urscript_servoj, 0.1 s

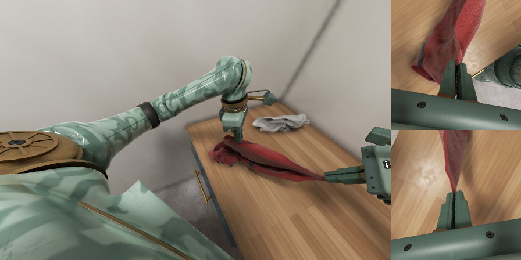R joints 58 43 -37 116 126 -127 7, 450 -179 1016, 7 36 -93, 99 8 11, 2. L joints 63 26 -46 114 123 -133 38, 441 75 1012, 4 -33 -94, -99 -15 1, 5. Torso joints 322. Base. Head 34 49. Camera 137 44 1356, 55 37 -75, 56 -83 0
servoj([1.0147, 0.7528, -0.6471, 2.0274, 2.1967, -2.2131, 0.1261]) # right
rq_move(250) # right
servoj([1.1046, 0.4587, -0.8032, 1.9810, 2.1421, -2.3288, 0.6697]) # left
rq_move(243) # left
set_torso([0.322])
set_base([0.000, 0.000, 0.0000])
set_head([0.5987, 0.8484])

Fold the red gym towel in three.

servoj([1.0295, 0.8047, -0.6587, 2.0388, 2.2652, -2.2120, 0.1738]) # right
rq_move(255) # right
servoj([1.1165, 0.4382, -0.8119, 1.9825, 2.1699, -2.3336, 0.6291]) # left
rq_move(248) # left
set_base([0.000, 0.000, -0.0001])
set_head([0.5959, 0.8484])
